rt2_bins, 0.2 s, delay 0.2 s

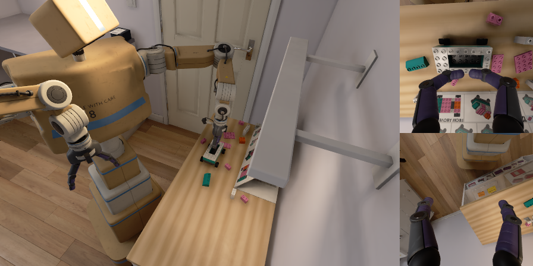R 283 -122 1043, 0 0 -100, 0 100 0, 126, tips 0 -74 146, 0 74 147. L 317 414 869, 0 -2 -100, -47 88 -2, 7, tips 0 12 130, 0 -11 131. Base. Camera 811 -146 1660, -53 48 -70, 63 77 5

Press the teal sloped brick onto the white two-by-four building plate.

0 128 128 128 128 128 128 0 128 128 128 128 128 128 139 112 128 129 128 135 239 128 128 128 128 128 128 128 128 128
